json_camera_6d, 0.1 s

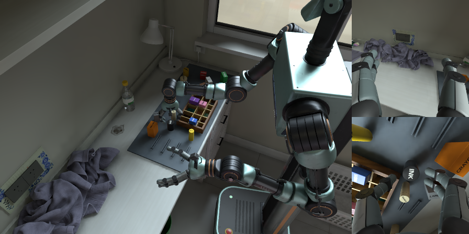R -28 13 1497, 1 67 75, -100 7 -5, 58, tips 0 -38 146, 12 37 146, -12 37 146. L -35 177 993, -96 0 28, 19 -73 65, 126, tips 0 75 145, 12 -74 147, -12 -74 147. Base. Camera 1210, -1 -67 -74
{"right": {"position": [-0.028, 0.013, 1.497], "rotation": [0.080, 0.743, -0.664, -0.997, 0.065, -0.047], "gripper": 0.058, "thumb": [0.000, -0.038, 0.146], "index": [0.012, 0.037, 0.146], "middle": [-0.012, 0.037, 0.146]}, "left": {"position": [-0.035, 0.177, 0.993], "rotation": [-0.200, -0.679, -0.706, 0.190, -0.734, 0.652], "gripper": 0.126, "thumb": [0.000, 0.075, 0.145], "index": [0.012, -0.074, 0.147], "middle": [-0.012, -0.074, 0.147]}, "base": [0.000, 0.000, 0.000]}

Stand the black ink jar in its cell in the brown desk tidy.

{"right": {"position": [-0.028, 0.024, 1.511], "rotation": [0.088, 0.742, -0.664, -0.996, 0.072, -0.052], "gripper": 0.049, "thumb": [0.000, -0.033, 0.146], "index": [0.012, 0.032, 0.146], "middle": [-0.012, 0.032, 0.146]}, "left": {"position": [-0.035, 0.177, 0.993], "rotation": [-0.201, -0.679, -0.706, 0.190, -0.734, 0.652], "gripper": 0.126, "thumb": [0.000, 0.075, 0.145], "index": [0.012, -0.074, 0.147], "middle": [-0.012, -0.074, 0.147]}, "base": [0.000, 0.000, 0.000]}
